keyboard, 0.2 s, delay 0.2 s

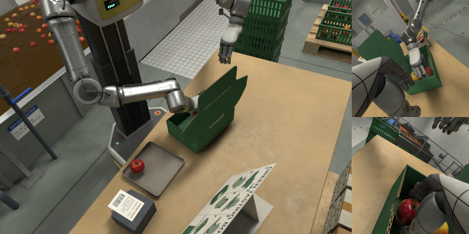R 26 973 874, 11 99 13, 79 -17 59, 53, tips 13 15 134, 25 84 135, 7 86 136, -11 79 132. L 155 785 1038, -3 100 -6, 44 7 89, 43, tips 14 -21 134, 25 -81 136, 6 -80 135, -12 -81 131. Base. Camera 1812, -7 75 66, 100 10 0

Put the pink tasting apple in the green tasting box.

R> r9 z3 thumb 0 -1 0 index 0 1 1 middle 0 1 0 ring 0 1 0
